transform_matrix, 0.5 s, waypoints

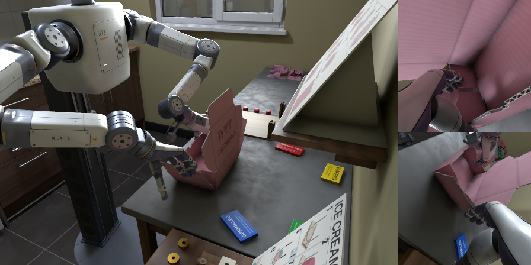R 462 -303 126, 42 -13 -90, 17 98 -6, 95, tips 15 -9 124, 22 102 125, 3 101 125, -12 103 122, -28 101 104. L 453 68 57, 1 57 -82, -100 -3 -3, 96, tips 14 7 125, 23 -109 122, 2 -105 126, -13 -102 121, -28 -101 104. Base. Camera 713 -860 602, -27 84 -47, 95 30 -2
right matrix: -0.893 0.167 0.418 0.462 0.125 0.984 -0.126 -0.303 -0.432 -0.061 -0.900 0.126; gripper: 0.095; thumb: 0.015 -0.009 0.124; index: 0.022 0.102 0.125; middle: 0.003 0.101 0.125; ring: -0.012 0.103 0.122; little: -0.028 0.101 0.104
left matrix: 0.039 -0.999 0.010 0.453 -0.821 -0.027 0.570 0.068 -0.569 -0.031 -0.821 0.057; gripper: 0.096; thumb: 0.014 0.007 0.125; index: 0.023 -0.109 0.122; middle: 0.002 -0.105 0.126; ring: -0.013 -0.102 0.121; little: -0.028 -0.101 0.104
base: 0.000 0.000 0.000

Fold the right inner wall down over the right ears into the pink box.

right matrix: -0.895 0.165 0.413 0.462 0.120 0.984 -0.131 -0.302 -0.428 -0.068 -0.901 0.125; gripper: 0.096; middle: 0.005 0.104 0.125; little: -0.027 0.101 0.104
left matrix: 0.053 -0.998 0.031 0.455 -0.822 -0.026 0.569 0.068 -0.567 -0.055 -0.822 0.058; thumb: 0.015 0.014 0.122; index: 0.021 -0.109 0.122; middle: 0.004 -0.109 0.124; ring: -0.013 -0.109 0.120; little: -0.028 -0.107 0.100
